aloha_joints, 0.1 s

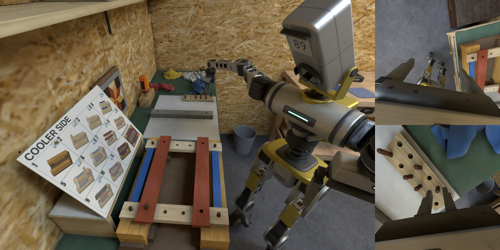R joints 94 126 -108 44 103 -69 -21, -82 -788 85, 8 -15 -98, -89 -45 0, 26. L joints 135 53 -104 98 -60 109 -106, 388 264 389, 0 0 -100, 46 -89 0, 110. Torso joints 468. Base. Camera 729 268 737, -41 -69 -60, -85 52 -1
[2.364, 0.922, -1.818, 1.711, -1.042, 1.896, -1.846, 1.00, 1.635, 2.208, -1.877, 0.760, 1.798, -1.206, -0.374, 0.23, 0.468, 0.000, 0.000, 0.000]

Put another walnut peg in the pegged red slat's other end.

[2.364, 0.923, -1.818, 1.711, -1.042, 1.897, -1.846, 1.00, 1.703, 2.198, -1.940, 0.734, 1.785, -1.175, -0.386, 0.23, 0.468, 0.000, 0.000, 0.000]
